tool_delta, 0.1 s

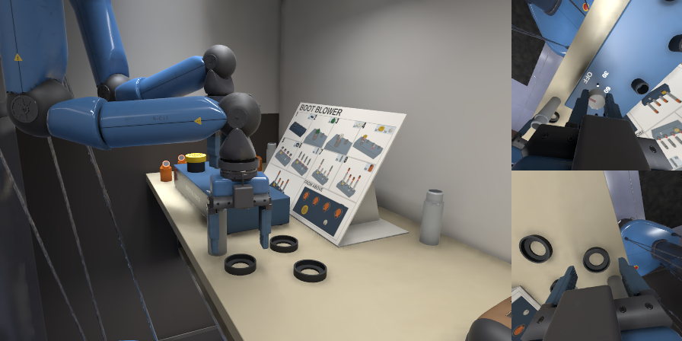R -27 280 607, 1 100 0, -98 1 -22, 78. L -81 186 852, 0 100 0, 66 0 75, 31. Base. Camera 330, 0 24 97, 100 -1 0

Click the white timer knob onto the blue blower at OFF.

R500500500 L500502502501499499488 B500500500
